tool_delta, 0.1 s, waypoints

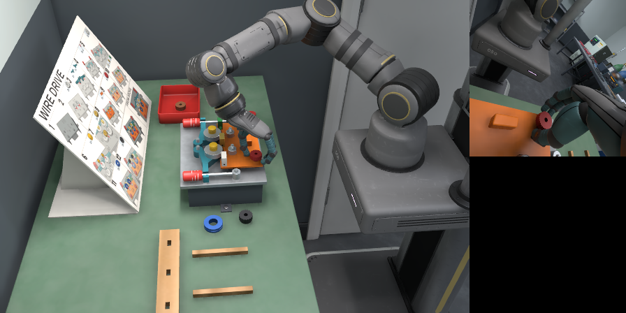R 45 662 767, 0 100 -1, 89 -1 -45, 30, tips 13 18 104, 20 61 105, 6 61 105. Base. Camera 1583, 0 66 76, 100 0 0

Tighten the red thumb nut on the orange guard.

R499500497501500482500t500500500m500500500 B499500500
